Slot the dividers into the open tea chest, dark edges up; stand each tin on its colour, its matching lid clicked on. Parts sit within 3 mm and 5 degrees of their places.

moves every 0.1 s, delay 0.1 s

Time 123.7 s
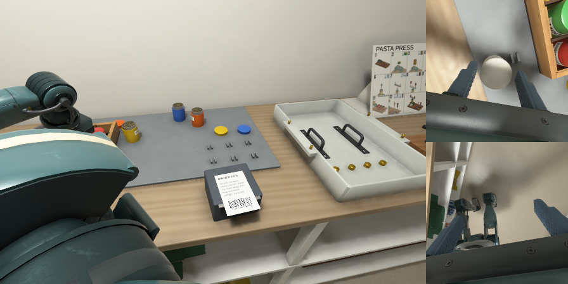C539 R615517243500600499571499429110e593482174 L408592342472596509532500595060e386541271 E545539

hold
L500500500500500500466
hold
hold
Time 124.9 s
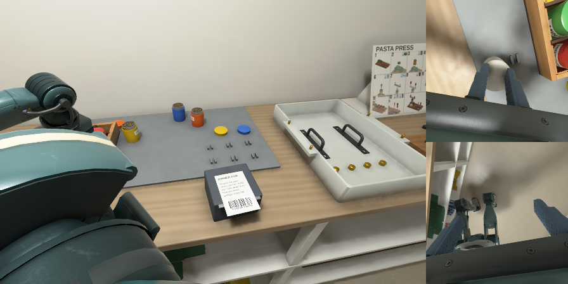C539 R615518243500600500571500429110e593482175 L408594343472595510532500595026e386542272 E545539

L500517500
hold
hold
L500511500
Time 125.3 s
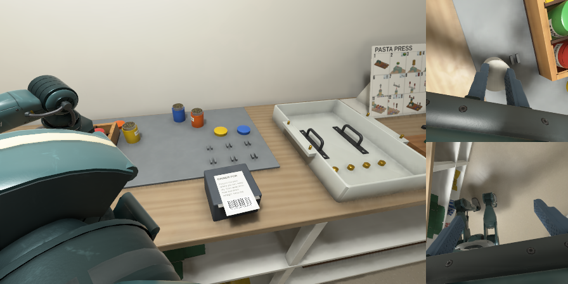C539 R615518243500600500571500429110e593482175 L408594343471595510532500595026e386542273 E545539

L500505500
L500500500e500504499
L500495499500500499536e500503498
hold
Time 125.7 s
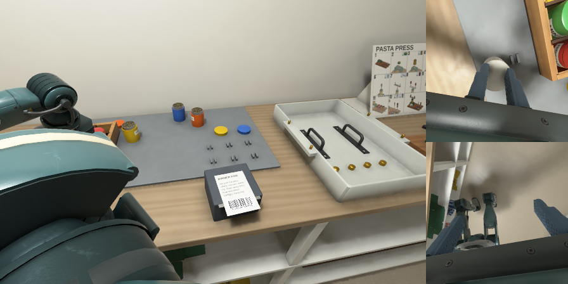C539 R615517243500600499571499429110e593482174 L408593342472596509532501595026e386542272 E545539

L500496500
hold
L500500500
hold
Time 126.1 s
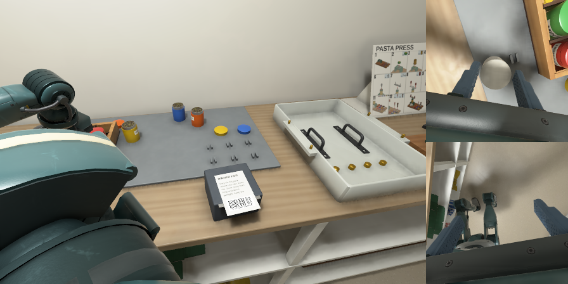C539 R615517243500600499571499430110e593482174 L408592342473596509532500595062e386542271 E545539

L500501500
L500505500
L501509500
L502511499
